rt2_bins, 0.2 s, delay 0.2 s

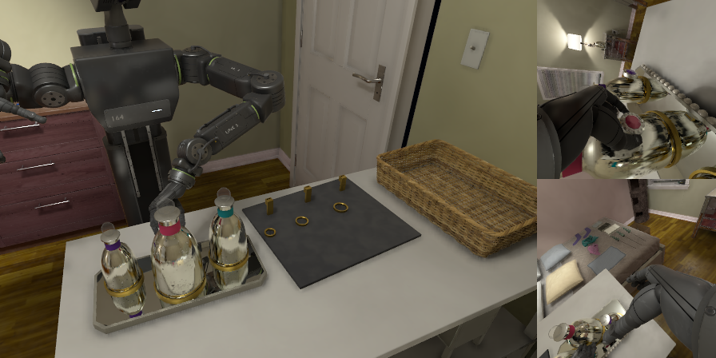R 443 -268 376, 55 57 -61, 44 -82 -37, 81, tips 13 -10 103, 18 89 104, 3 90 105, -11 90 102, -24 88 86. L 540 -47 112, 59 -7 -81, 13 99 1, 24, tips 13 -13 104, 13 -61 105, 5 -37 53, -9 -35 47, -18 -35 43. Base. Camera 1203 -150 673, -73 41 -55, 49 87 0

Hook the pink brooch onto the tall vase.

0 128 128 128 128 128 128 0 128 128 128 128 128 128 128 128 128 128 128 128 128 128 128 128 128 127 128 128 128 226 128 128 128 128 128 128 128 128 128 128 128 128 128 128 128 128 128 128
